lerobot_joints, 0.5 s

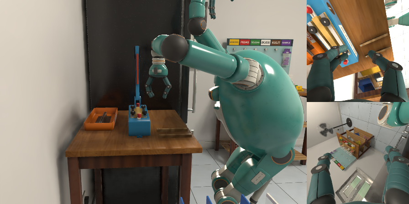R joints 160 -4 41 79 2 115 26, 119 -243 624, -49 -50 -71, 70 26 -66, 126, tips 0 -75 146, 12 74 147, -12 74 147. L joints 123 63 -75 113 -73 92 -116, 439 109 173, 1 0 -100, -97 25 -1, 49, tips 0 34 145, 12 -32 146, -12 -32 147. Torso joints 393. Base. Camera 307 1211 381, 13 -97 -21, -99 -14 1
{"right_j1.pos": 159.9, "right_j2.pos": -4.1, "right_j3.pos": 41.4, "right_j4.pos": 79.0, "right_j5.pos": 2.3, "right_j6.pos": 115.0, "right_j7.pos": 25.6, "right_grip.pos": 100, "right_thumb_x.pos": 0.0, "right_thumb_y.pos": -74.9, "right_thumb_z.pos": 145.6, "right_index_x.pos": 11.5, "right_index_y.pos": 73.6, "right_index_z.pos": 146.7, "right_middle_x.pos": -11.5, "right_middle_y.pos": 73.6, "right_middle_z.pos": 146.7, "left_j1.pos": 122.7, "left_j2.pos": 62.8, "left_j3.pos": -74.6, "left_j4.pos": 113.4, "left_j5.pos": -72.8, "left_j6.pos": 91.9, "left_j7.pos": -116.2, "left_grip.pos": 39, "left_thumb_x.pos": 0.0, "left_thumb_y.pos": 33.9, "left_thumb_z.pos": 145.4, "left_index_x.pos": 11.5, "left_index_y.pos": -32.3, "left_index_z.pos": 146.5, "left_middle_x.pos": -11.5, "left_middle_y.pos": -31.8, "left_middle_z.pos": 146.8, "t1.pos": 392.8, "forward.pos": 0.0, "left.pos": 0.0, "turn_left.pos": 0.0}

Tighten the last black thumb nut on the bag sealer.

{"right_j1.pos": 160.0, "right_j2.pos": -4.1, "right_j3.pos": 41.4, "right_j4.pos": 78.9, "right_j5.pos": 2.3, "right_j6.pos": 115.0, "right_j7.pos": 25.6, "right_grip.pos": 100, "right_thumb_x.pos": 0.0, "right_thumb_y.pos": -74.9, "right_thumb_z.pos": 145.6, "right_index_x.pos": 11.5, "right_index_y.pos": 73.6, "right_index_z.pos": 146.7, "right_middle_x.pos": -11.5, "right_middle_y.pos": 73.6, "right_middle_z.pos": 146.8, "left_j1.pos": 127.2, "left_j2.pos": 62.1, "left_j3.pos": -74.6, "left_j4.pos": 117.4, "left_j5.pos": -68.5, "left_j6.pos": 91.7, "left_j7.pos": -93.0, "left_grip.pos": 40, "left_thumb_x.pos": 0.0, "left_thumb_y.pos": 34.5, "left_thumb_z.pos": 145.4, "left_index_x.pos": 11.5, "left_index_y.pos": -33.1, "left_index_z.pos": 146.4, "left_middle_x.pos": -11.5, "left_middle_y.pos": -32.5, "left_middle_z.pos": 146.7, "t1.pos": 392.5, "forward.pos": 0.1, "left.pos": 0.1, "turn_left.pos": 0.0}
